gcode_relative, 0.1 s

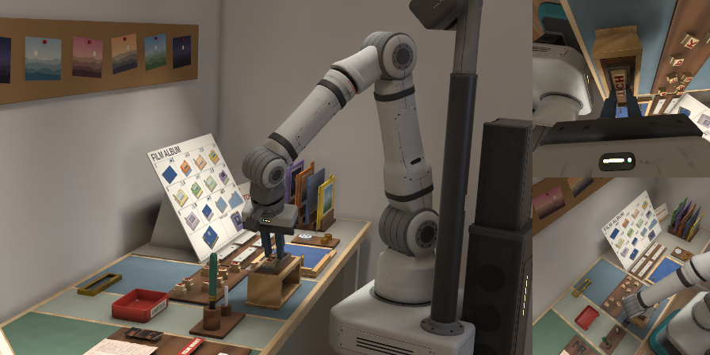R 277 245 104, 10 -42 -90, 98 21 0, 17. Camera -505 1648 581, 49 -85 -19, -86 -51 4

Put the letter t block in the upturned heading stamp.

G91 G1 X0.3 Y0.5 Z-0.7 A0.0 B0.0 C0.0 S7.7
